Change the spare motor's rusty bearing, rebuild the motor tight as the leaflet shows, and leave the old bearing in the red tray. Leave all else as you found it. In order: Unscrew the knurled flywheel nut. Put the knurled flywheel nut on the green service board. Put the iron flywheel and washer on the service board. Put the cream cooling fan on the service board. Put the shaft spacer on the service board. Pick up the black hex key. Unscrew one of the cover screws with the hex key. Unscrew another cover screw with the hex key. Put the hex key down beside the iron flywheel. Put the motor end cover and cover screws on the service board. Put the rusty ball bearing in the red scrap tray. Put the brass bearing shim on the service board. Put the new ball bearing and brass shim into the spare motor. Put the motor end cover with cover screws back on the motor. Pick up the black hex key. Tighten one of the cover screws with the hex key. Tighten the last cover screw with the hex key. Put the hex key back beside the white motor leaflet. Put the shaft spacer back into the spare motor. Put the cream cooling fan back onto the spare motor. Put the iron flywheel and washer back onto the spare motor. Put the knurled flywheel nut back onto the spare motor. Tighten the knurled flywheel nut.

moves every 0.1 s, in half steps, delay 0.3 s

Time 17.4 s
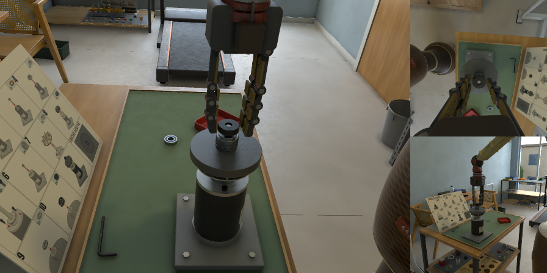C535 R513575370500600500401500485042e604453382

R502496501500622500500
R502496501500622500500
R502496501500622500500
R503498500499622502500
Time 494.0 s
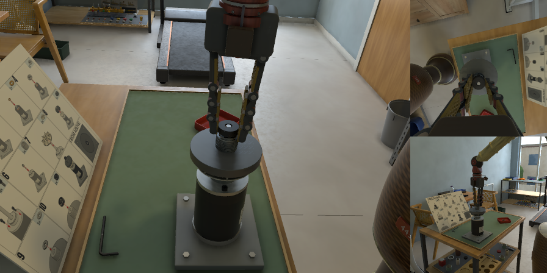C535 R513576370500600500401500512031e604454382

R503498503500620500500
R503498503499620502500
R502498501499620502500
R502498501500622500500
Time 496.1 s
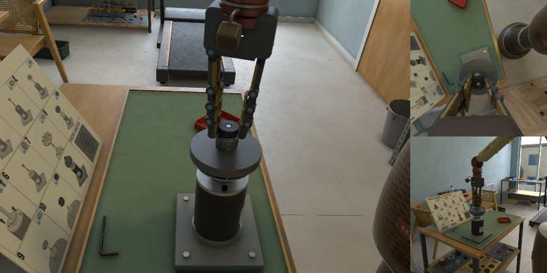C535 R513576370500600499597500476032e604454382

R502498501500526500500
hold
hold
R505498504500502500539
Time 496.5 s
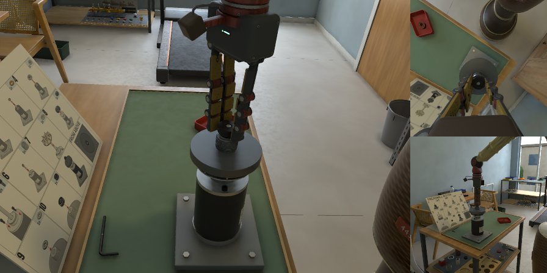C535 R513576370500600500560500420031e604454382

hold
hold
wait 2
R502496501
hold
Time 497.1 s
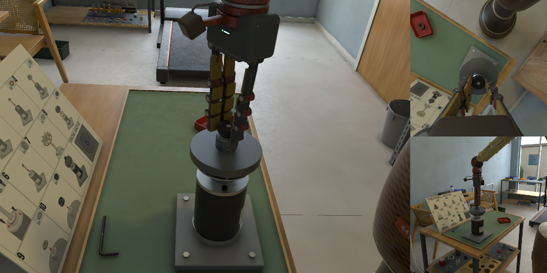C535 R513576370499600500559500419031e604454382

hold
hold
hold
hold
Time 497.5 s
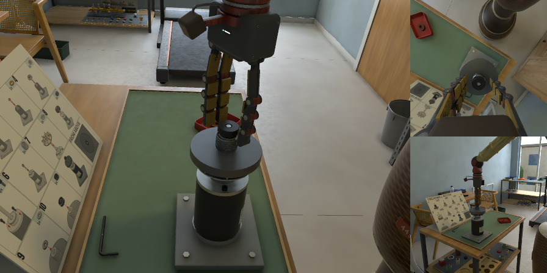C535 R513576370500600500558500419064e604454382

hold
hold
hold
R502498501
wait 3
R503468503
R503440503500498500540
R510430503500486500540
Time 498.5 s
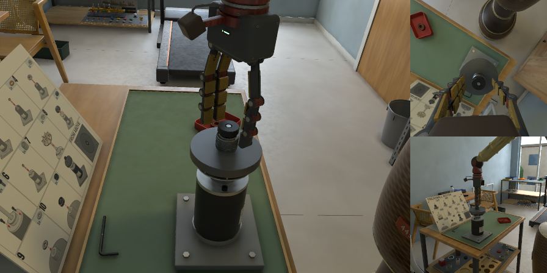C535 R513577370500600500558500419070e604454382

R520442504500468500540
R523460503500442500540
R522476502500420500540
R523486503501408498540
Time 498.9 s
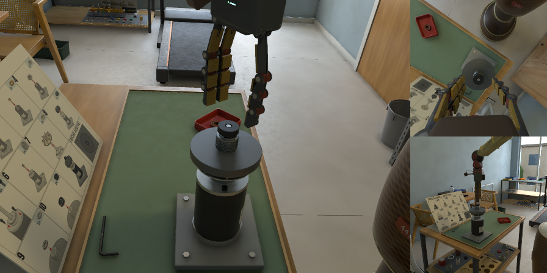C535 R515566370500600500564500423070e608451383

R525486504501406498540
R527486504500406500537
R529488505500406500500
R529490505500406500500
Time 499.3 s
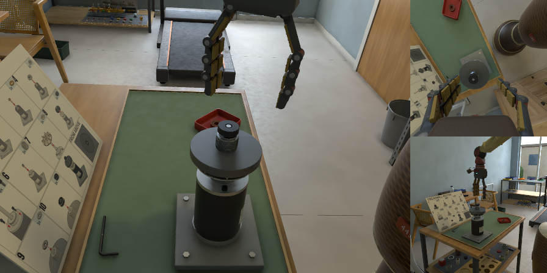C535 R519561371499600500596501472099e614449383

R529492505501406498500
R529490505501406498500
R530490504501406498500
R530490504500408500500
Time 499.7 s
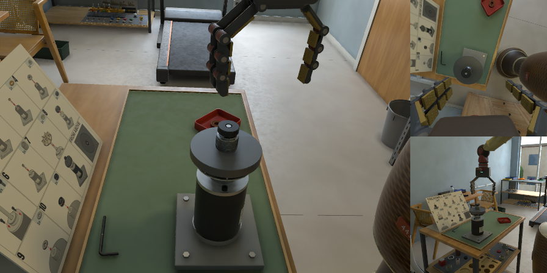C535 R525560371499600500591501541132e620447384

R529488505500408500500
R529490505500412500500
R526490506501418498500
R520492504501438498500
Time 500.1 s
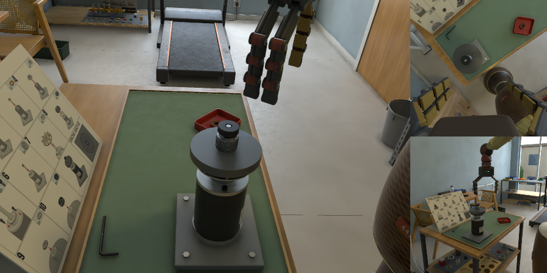C535 R531558372499600500543501590132e625445385

R512494502500462500500
R506496502500484500500
hold
hold
